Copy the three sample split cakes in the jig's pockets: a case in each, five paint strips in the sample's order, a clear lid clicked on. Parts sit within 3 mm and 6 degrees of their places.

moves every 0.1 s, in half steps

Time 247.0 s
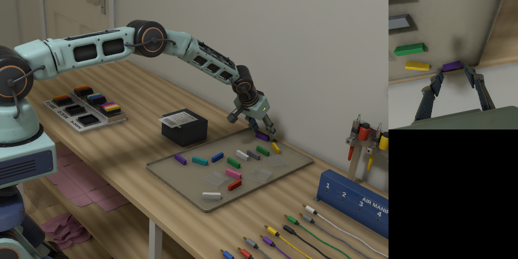C527 R572685617539581543426500568060e475589550

hold
hold
hold
hold
R500492500500500500495
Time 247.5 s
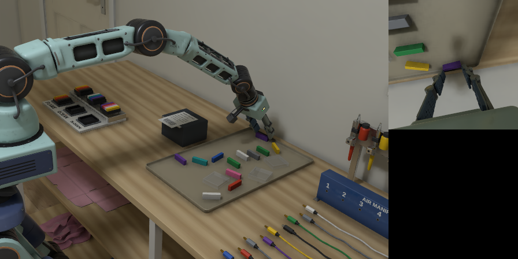C527 R572685617540581543426501568049e475589550

R500482500
R500464500500498500500
R496448500500494502500
R484430502500490502500
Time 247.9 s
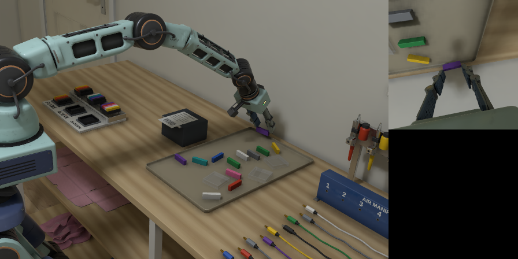C527 R572678617539581544425500566049e475583549

R468422504500486500500e484424492
R440430508500482500500e474410490
R416450512500480502500
R402472516500480502500
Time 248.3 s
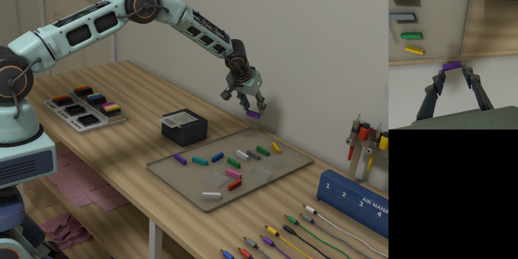C527 R559664619534581549417500556049e470564546

R396488516498478502500
R394498516498476502500
R396500516500474502500
R396502516500474502500
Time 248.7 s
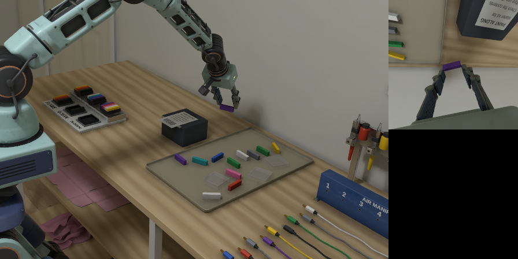C527 R536662623524581554409500541049e466552541

R394502518500474502500
R394500518500474500500
R394500516500474500500
R394500516500472502500
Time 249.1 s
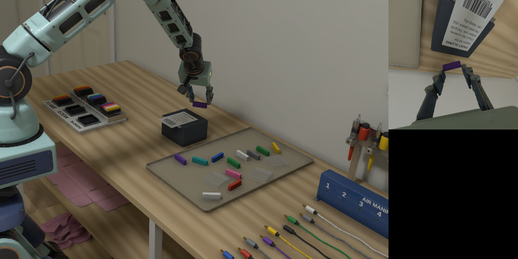C527 R513662627514581557403501523049e464546536

R396502518500472502500
R394502518498472502500
R394500518498472502500
R392500518500472502500
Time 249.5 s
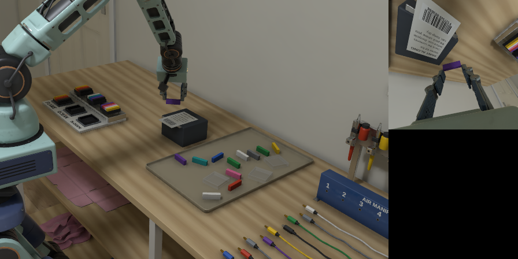C527 R490662631501581558400500501049e461543535

R394502518500474500500e486492508
R398500518500474500500e484492514
R394500518500472502500e484494516
R394500518500472502500
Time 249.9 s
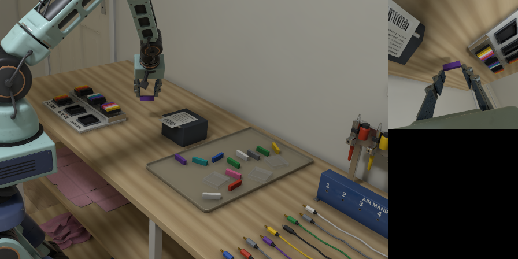C527 R466662635489581558402500481049e458541538

R396500518500474500500
R394500520500474500500
R394500520500476500500
R394500520500476502500
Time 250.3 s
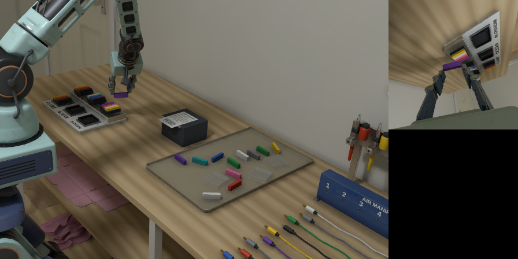C527 R443662640478581554407500462049e454541543

R394500518500476502500
R396502518500478500500
R396504518500478500500
R400520518500480500500
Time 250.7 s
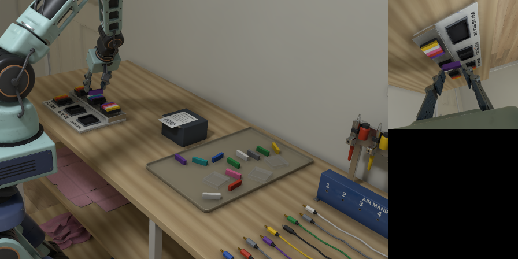C527 R420663644469581550415500447049e447541550

R410538516500482500500
R436552512500484502500
R462552508500488502500
R482542504502492500500
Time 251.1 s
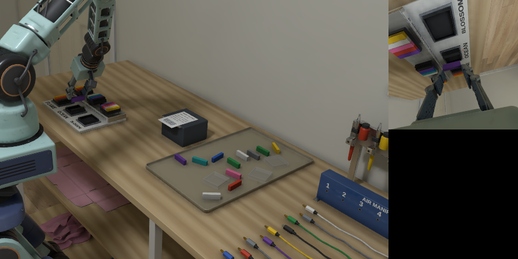C527 R405673647463581545422499437049e446550560

R492528500
R498512500500498500500
R500502500
hold
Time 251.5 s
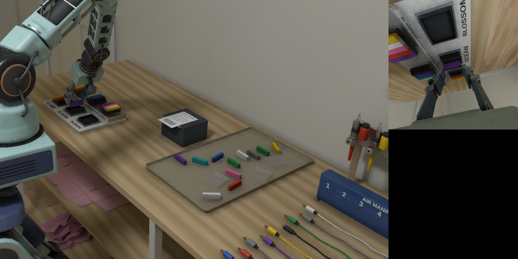C527 R404676647462581545424500435049e447553561

hold
R500502500
R498506500
R498510500
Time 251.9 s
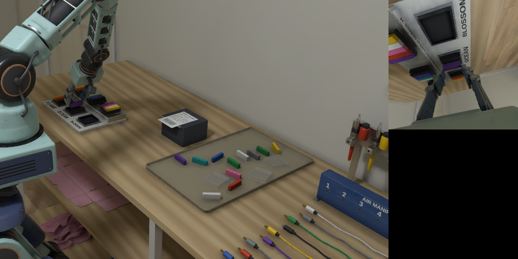C527 R404677647462581545424500435049e447554561

R500512500
R500514500
R500514500
R500514500
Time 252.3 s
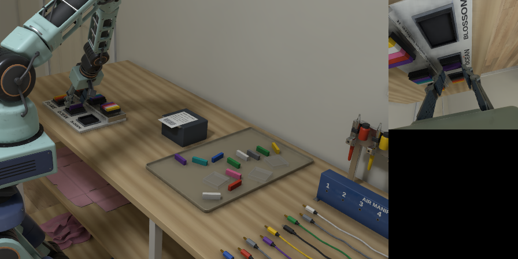C527 R404680647462581545424500435049e448556562

R502512498
R502510498
R500506500
R500504500
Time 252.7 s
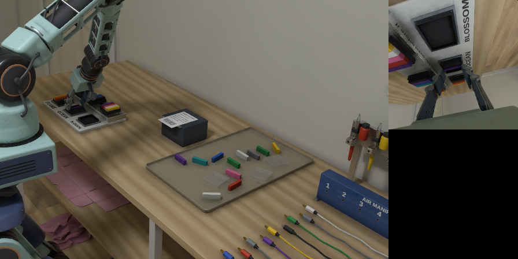C527 R404682647462581545424500435049e449558563

hold
hold
R500500500500500500510
R500500500500500500508
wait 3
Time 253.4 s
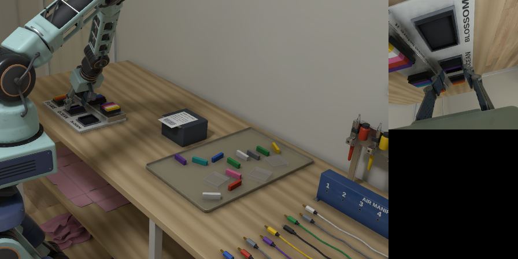C527 R404682647462581545424500435057e449558563

hold
hold
hold
R500488500
R500476498500500500503
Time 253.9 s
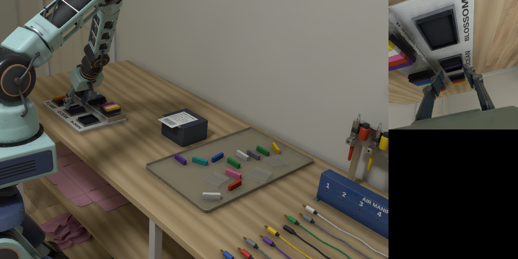C527 R404680647462581545424500435057e449557563

R504458496498498498500
R514446494e464444484
R538442482496498496500e470438472
R564450468494498494500
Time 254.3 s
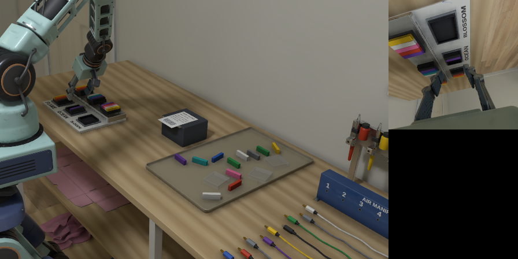C527 R410669644464583542425500434060e444547558

R584466456492498492500
R590484452490498492500
R594496452490496492500
R596500450490496492500
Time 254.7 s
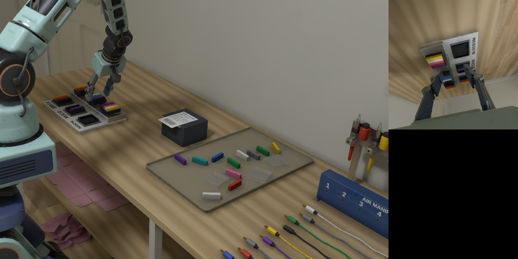C527 R430666633468587536426501433060e444539551

R596500450490496492500
R596498452490496490500
R596500450488498490500
R594500450488498490500
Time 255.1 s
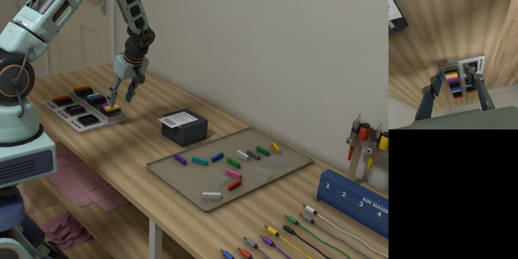C527 R450665622473592529427500431060e447538546

R594500450490496490500e506498490
R596500450490496490500
R594500452490496488500
R594500450488496488500
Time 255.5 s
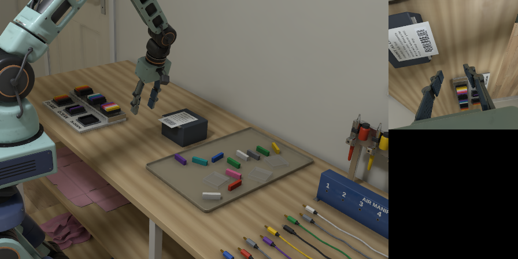C527 R469665612478595522430501429060e450538543

R596500448488498490500
R596500450490498490500
R596500450490496488500
R596500450490496488500
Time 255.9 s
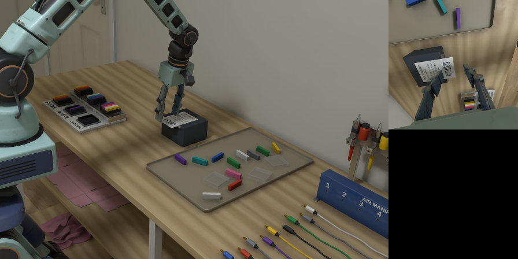C527 R492665599486598513432500427060e454540542

R594500450490498490500
R594500450492498490500
R594500452492498488500
R592504450492496490500e522524502
